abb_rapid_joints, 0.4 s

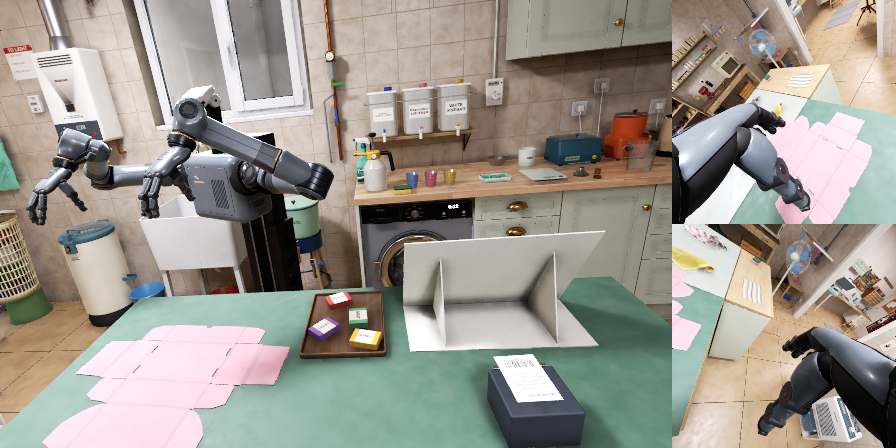R joints 66 70 -34 125 71 -97 63, 545 -167 336, 0 0 -100, 100 0 0, 96, tips 17 -13 122, 29 106 123, 6 107 125, -18 107 121. L joints 33 87 9 129 88 -97 48, 474 297 384, 0 0 -100, -100 0 0, 96, tips 17 13 122, 29 -106 123, 6 -107 125, -18 -107 121. Torso joints 660. Base. Camera 969 1133 614, -76 -54 -35, -54 83 -10
T_ROB_R: MoveAbsJ [65.5,69.8,-34.1,125.5,70.6,-96.7,63.1], vmax, fine, tool0;
T_ROB_R: g_MoveTo 96.0;
T_ROB_R: Set_thumb [16.8,-12.7,121.9];
T_ROB_R: Set_index [29.1,106.0,123.5];
T_ROB_R: Set_middle [5.6,107.0,124.6];
T_ROB_R: Set_ring [-18.0,106.8,121.1];
T_ROB_L: MoveAbsJ [33.3,87.1,9.1,129.1,87.8,-97.4,47.6], vmax, fine, tool0;
T_ROB_L: g_MoveTo 96.0;
T_ROB_L: Set_thumb [16.9,12.7,121.9];
T_ROB_L: Set_index [29.1,-106.0,123.5];
T_ROB_L: Set_middle [5.6,-106.9,124.6];
T_ROB_L: Set_ring [-18.0,-107.0,121.0];
Set_torso [660.5];
Set_base [0.0,0.0,0.0];

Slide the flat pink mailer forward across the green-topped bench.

T_ROB_L: MoveAbsJ [33.5,87.2,9.0,129.2,87.8,-97.4,47.7], vmax, fine, tool0;
Set_base [0.0,0.0,13.7];
